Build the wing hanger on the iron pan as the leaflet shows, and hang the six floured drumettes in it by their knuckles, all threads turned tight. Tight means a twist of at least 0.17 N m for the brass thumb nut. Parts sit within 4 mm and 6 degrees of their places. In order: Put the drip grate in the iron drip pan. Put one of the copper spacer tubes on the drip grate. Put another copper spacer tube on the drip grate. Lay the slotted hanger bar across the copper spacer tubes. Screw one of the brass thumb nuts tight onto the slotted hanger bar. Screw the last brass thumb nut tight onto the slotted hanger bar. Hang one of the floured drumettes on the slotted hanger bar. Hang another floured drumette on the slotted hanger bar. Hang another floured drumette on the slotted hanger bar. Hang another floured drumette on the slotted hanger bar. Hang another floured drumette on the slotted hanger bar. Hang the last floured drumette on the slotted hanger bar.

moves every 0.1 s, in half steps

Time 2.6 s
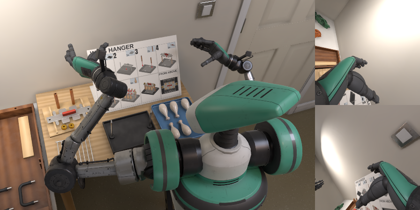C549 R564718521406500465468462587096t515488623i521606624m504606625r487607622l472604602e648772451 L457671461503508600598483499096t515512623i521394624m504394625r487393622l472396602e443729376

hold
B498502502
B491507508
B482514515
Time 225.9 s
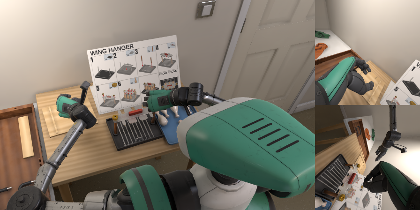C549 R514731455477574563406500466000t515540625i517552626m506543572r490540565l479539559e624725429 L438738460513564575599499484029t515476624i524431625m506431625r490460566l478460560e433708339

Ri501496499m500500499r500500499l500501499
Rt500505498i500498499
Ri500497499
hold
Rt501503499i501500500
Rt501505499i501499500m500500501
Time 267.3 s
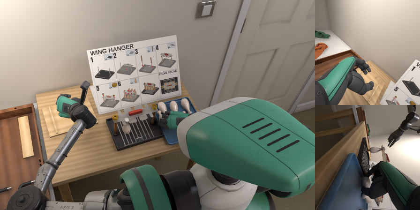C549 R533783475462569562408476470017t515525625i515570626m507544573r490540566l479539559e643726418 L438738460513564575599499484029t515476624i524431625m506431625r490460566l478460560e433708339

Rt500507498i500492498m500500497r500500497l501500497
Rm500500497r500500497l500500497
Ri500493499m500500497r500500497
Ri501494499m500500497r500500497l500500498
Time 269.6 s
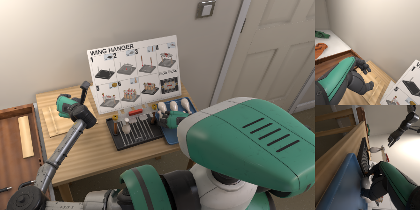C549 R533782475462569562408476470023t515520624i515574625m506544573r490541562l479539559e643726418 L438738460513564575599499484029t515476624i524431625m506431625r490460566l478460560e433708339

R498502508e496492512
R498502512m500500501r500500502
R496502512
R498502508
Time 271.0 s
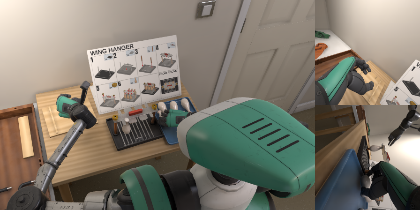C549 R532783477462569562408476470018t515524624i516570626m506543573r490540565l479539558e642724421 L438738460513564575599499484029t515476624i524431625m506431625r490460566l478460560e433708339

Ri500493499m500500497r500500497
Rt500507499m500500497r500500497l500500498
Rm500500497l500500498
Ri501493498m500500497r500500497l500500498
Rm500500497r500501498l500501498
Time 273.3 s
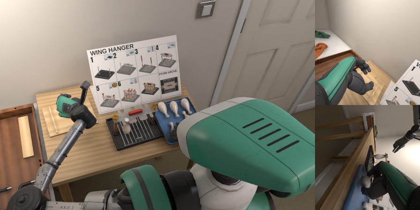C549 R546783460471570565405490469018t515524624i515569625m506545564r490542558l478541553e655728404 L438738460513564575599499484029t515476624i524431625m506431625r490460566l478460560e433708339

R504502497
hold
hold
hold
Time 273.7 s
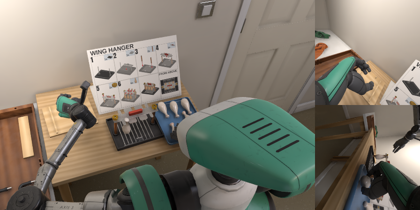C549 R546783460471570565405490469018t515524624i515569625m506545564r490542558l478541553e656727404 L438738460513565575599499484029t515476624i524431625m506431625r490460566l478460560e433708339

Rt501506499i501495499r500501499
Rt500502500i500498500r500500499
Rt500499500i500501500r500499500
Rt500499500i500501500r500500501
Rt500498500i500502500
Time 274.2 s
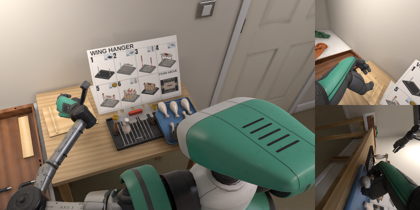C549 R546783460471570565405490469020t515523625i515571625m506545564r490541558l478541553e656727404 L438738460513564575599499484029t515476624i524431625m506431625r490460566l478460560e433708339

Rt500498500i500502500
Rt500494500i500505500m500500502r500500501l500499501
Rt500495500i500504500m500499505r500500502l501498503
Rm500500506l500499502
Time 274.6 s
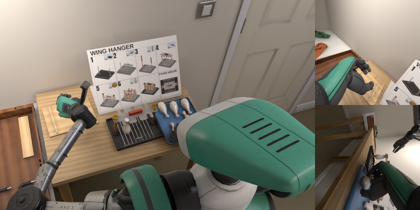C549 R546783460471570565405490469027t515518625i515576625m506544568r490541560l478540554e656727404 L438738460513564575599499484029t515476624i524431625m506431625r490460566l478460560e433708339

Rt500499500m500500506r500500502l500500502
Rm500500505r500500502l500500502
hold
Rr500500502l500500502
Rm500500501r500500502
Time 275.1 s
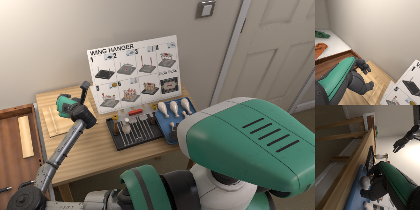C549 R546783460471570565405490469028t515517625i515576625m506544574r490541563l478540557e656727404 L438738460513564575599499484029t515476624i524431625m506431625r490460566l478460560e433708339

R500494500r500500502l501500502
R500478500r500500502
R501458503
R499444518501498498500r500499501l500499501
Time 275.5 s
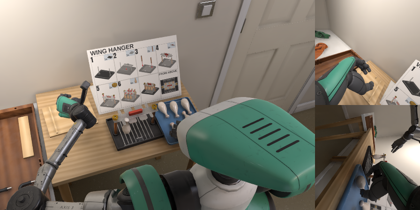C549 R546778460471570565405490469028t515517625i515576625m506544574r490541565l479540559e656726405 L438738460513564575599499484029t515476624i524431625m506431625r490460566l478460560e433708339

R501442541504496497500r500499501
R502450572506492497500
R509466589506490497500
R530480589510486494500e494462536
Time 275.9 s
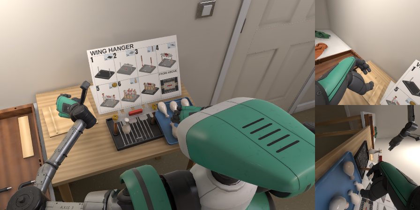C549 R547768475469568566407493464028t515517625i515576625m506544574r490540566l478539559e655718413 L438738460513565575599499484029t515476624i524431625m506431625r490460566l478460560e433708339

R552492571512484495500
R574506531512486495500
R578518494509490496500
R559528479506494497500
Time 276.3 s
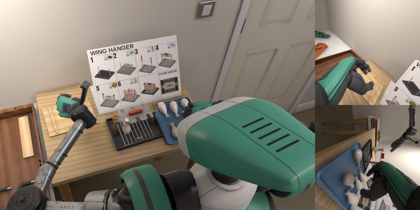C549 R561770479466565568411500455028t515517625i515576625m506544574r490540566l478539559e660712412 L438738461513564575599499484029t515476624i524431625m506431625r490460566l478460560e433708339

R533528486503496499500
R512518495
R503508499
hold
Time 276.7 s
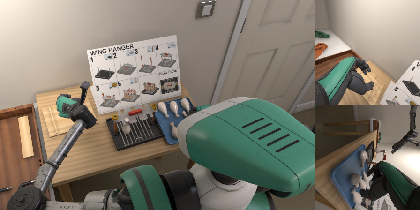C549 R563773478465564568411500454028t515517625i515576625m506544574r490540566l478539560e662712409 L438738461513565575599499484029t515476624i524431625m506431625r490460566l478460560e433708339

hold
hold
hold
R500516500
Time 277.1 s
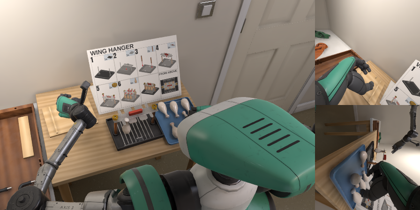C549 R563773478465564568411500454028t515517625i515576625m506544574r490540566l478539560e662712409 L438738460513564575599499484029t515476624i524431625m506431625r490460566l478460560e433708339

R500534500
R498542499
R500538500
R501530498
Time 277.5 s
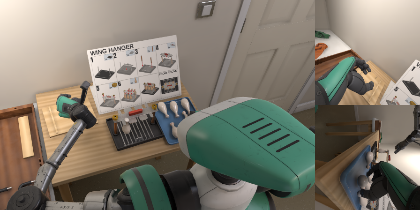C549 R563781478465564568411500454028t515517625i515576625m506544574r490540566l478539559e660717408 L438738461513565575599499484029t515476624i524431625m506431625r490460566l478460560e433708339

R501522498
hold
hold
hold
Rt500506500i500495500
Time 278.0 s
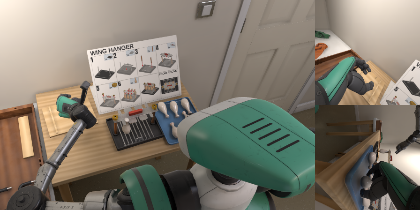C549 R563783478465564568411500454028t515517625i515576625m506544574r490540566l478539560e659719408 L438738460513564575599499484029t515476624i524431625m506431625r490460566l478460560e433708339

hold
Rt500506500i500495500
Rt500505500i500495500
Rt500505500i500495500
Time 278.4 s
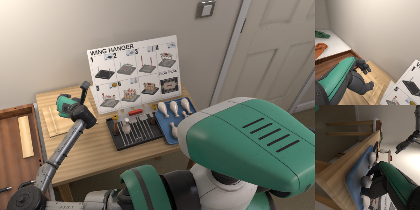C549 R563783478465564568411500454019t515524625i515571626m506544574r490540566l478539559e659719408 L438738460513564575599499484029t515476624i524431625m506431625r490460566l478460560e433708339

Rt500501500i500498500
Rt501505499i501495499m500500499r500500499l501500499
Rt501507498i501493498m500500497r500500497l501500497
Rt501510498i501491498
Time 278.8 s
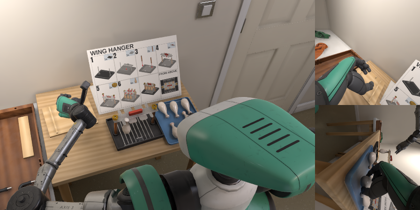C549 R563783478465564568411500454017t515524625i516570625m506544572r490540564l479539558e659719408 L438738460513565575599499484029t515476624i524431625m506431625r490460566l478460560e433708339

Rm500500497r500500497l501500497
Rm500500497r500500497l501501497
Rm500500497
Rt500508498m500500497r500500497l500501498
hold
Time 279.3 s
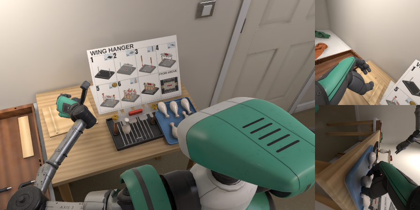C549 R563783478465564568411500454017t515525625i516570625m506544568r490540560l479540554e659719408 L438738460513564575599499484029t515476624i524431625m506431625r490460566l478460560e433708339

Rm500500497r500501498l500501498
hold
hold
Rt501508499m500501499r500501499
hold
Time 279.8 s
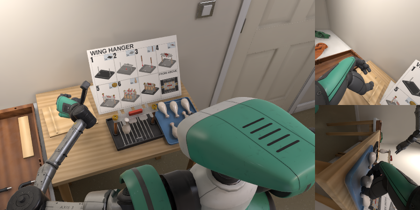C549 R563783478465564568411500454017t515525624i516570625m506544565r490541558l479541552e659719408 L438738460513564575599499484029t515476624i524431625m506431625r490460566l478460560e433708339

hold
R505496491
R509494480
R512494470
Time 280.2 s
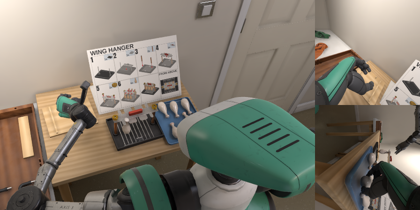C549 R564783477465564568411500454017t515525625i516570625m506545565r490542558l479541552e660718407 L438738461513565575599499484029t515476624i524431625m506431625r490460566l478460560e433708339

R513496464
R516496461
R515500463e520474488
R512504470
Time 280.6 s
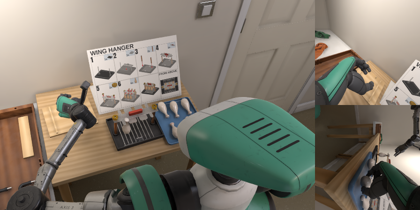C549 R567782469465564568411500454017t515525625i516570625m506545565r490542558l479541552e665713404 L438738460513564575599499484029t515476624i524431625m506431625r490460566l478460560e433708339

R510506478t501506499i500494499
R505504487t500502500i500498500
Rt500499500i500501500
Rt500499500
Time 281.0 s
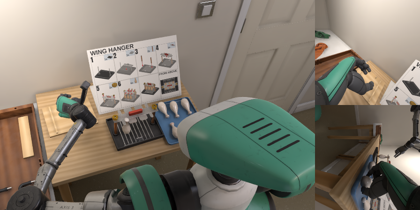C549 R568783466465564568411500454019t515524625i515571626m506545565r490542558l479541552e666712403 L438738460513565575599499484029t515476624i524431625m506431625r490460566l478460560e433708339

Rt500498500i500502500
Rt500498500i500502500
Rt500493500i500505500m500500502r500500501l500500501
Ri500505500m500499505r500499504l500498503
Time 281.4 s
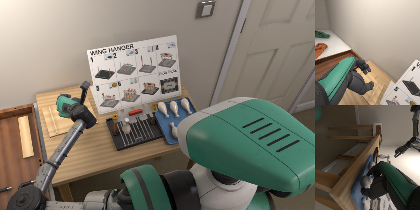C549 R568783466465564568411500454023t515521625i515574626m506545565r490542558l479541552e666712403 L438738460513565575599499484029t515476624i524431625m506431625r490460566l478460560e433708339

Rt500496500i500503500m500500506l500499505
Rm500500506r500500504l500499504
Rm500500505r499501503l500500503
Rm500499503r500500502
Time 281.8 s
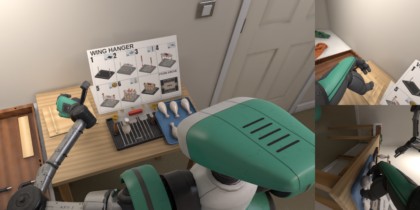C549 R568783466465564568411500454029t515517625i515577626m506544572r490541563l478539557e666712403 L438738460513564575599499484029t515476624i524431625m506431625r490460566l478460560e433708339

Rr500500502l500500502
hold
R500496500r500499501
R500482500r500499501
R500466500
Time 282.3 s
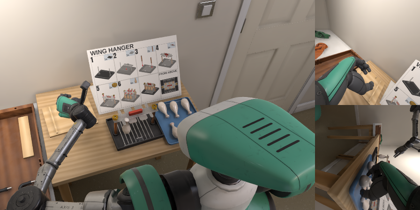C549 R568781466465564568411500454028t515517625i515577626m506543574r490540565l478539559e666711403 L438738461513565575599499484029t515476624i524431625m506431625r490460566l478460560e433708339

R500458500
R500462500r500500501
R501476498
hold
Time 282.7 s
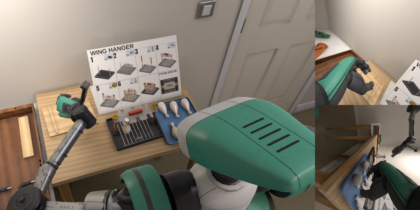C549 R568775466465564568411500454028t515517625i515577626m506543574r490540566l478539559e668706404 L438738460513564575599499484029t515476624i524431625m506431625r490460566l478460560e433708339

R500498500
hold
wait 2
R483490516487500495500t500502500i500499500
R466482529474502488500i500497500
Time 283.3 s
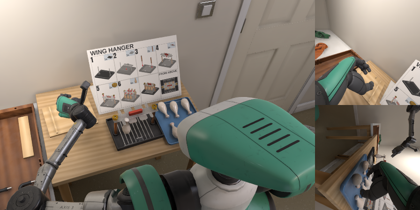C549 R567774466465567566411499454028t515517625i515577626m506543574r490540566l478539559e667706405 L438738460513564575599499484029t515476624i524431625m506431625r490460566l478460560e433708339

R456476544466504484500t500506499i500495499r500500499l501500500
R456480544462506482500t500503500i500498500r499500500
R453478545461506484500t500501500i500499500r499500500
R455476542461504484500t500501500i500499500r500500501
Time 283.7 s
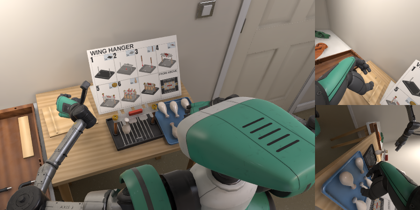C549 R559771475476584548409499458022t515521625i515573625m506543574r490540566l479539559e656712416 L438738461513565575599499484029t515476624i524431625m506431625r490460566l478460560e433708339

R455478537461504484500t500505499i500496499r500500499
R456480535462504482500t500502500i500498500r501500500
R457484529464504483500t500504499i500497500r500500499
R459488521464504483500t500500501i500500501m500500501r500500501e418494551
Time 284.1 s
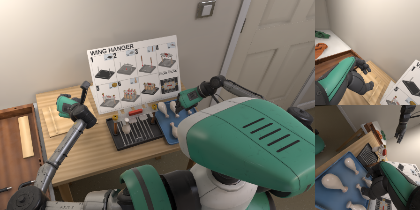C549 R550767481488596524408498461018t515524624i515571625m506543574r490540566l479539559e640716428 L438738460513565575599499484029t515476624i524431625m506431625r490460566l478460560e433708339

R460492506464506483500t500502500i500499500r499500500
R465498493464506483500t500505499i500495499m500500498r500500498l500500498
R469514474464506483500t500502499i500498499m500501500r500500499l500500501
R474528463466504484500t500499500i500499500r500500501l500500501
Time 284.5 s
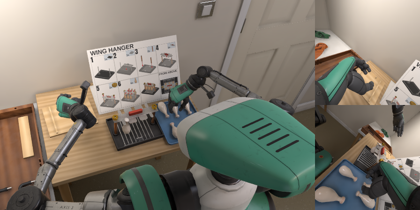C549 R544767479500600499406499465013t515528624i515568625m506543573r490540565l479539558e625715435 L438738461513565575599499484029t515476624i524431625m506431625r490460566l478460560e433708339

R483540468474502488500m500500501
R491542484487502495500r500500501
R498530495
hold
